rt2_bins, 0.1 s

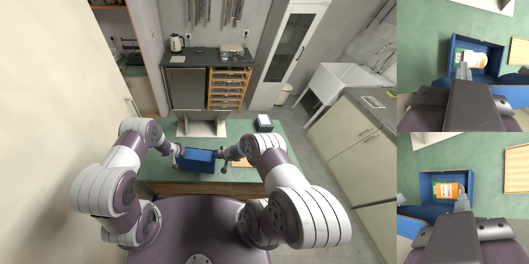R 433 -119 1028, 43 24 -87, 6 -97 -24, 0. L 453 94 1029, 39 -29 -87, -17 -96 24, 0. Base. Head 0 52. Camera 18 0 1790, 62 0 -79, 0 -100 0

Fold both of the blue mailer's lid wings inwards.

0 128 128 128 128 127 128 255 128 128 128 128 128 128 254 128 128 128 128 128
